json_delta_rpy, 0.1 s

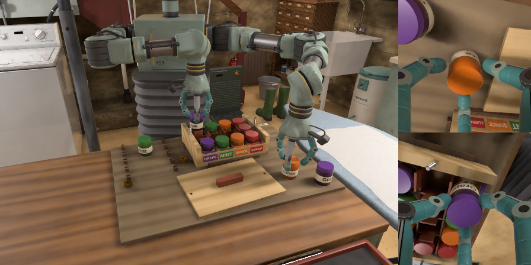R 372 119 127, 1 0 -100, -100 -9 -1, 39, tips 0 -28 146, 24 14 146, -23 13 146. L 557 405 68, 0 -1 -100, 87 -49 1, 54, tips 0 35 146, 30 -17 146, -30 -18 146. Base. Camera 1283 168 549, -88 -4 -47, -4 100 -1

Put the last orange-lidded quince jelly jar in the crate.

{"right": {"position": {"x": -0.2, "y": 0.0, "z": -7.0}, "grip": 0.17}, "left": {"position": {"x": -0.3, "y": 0.0, "z": 0.2}}}
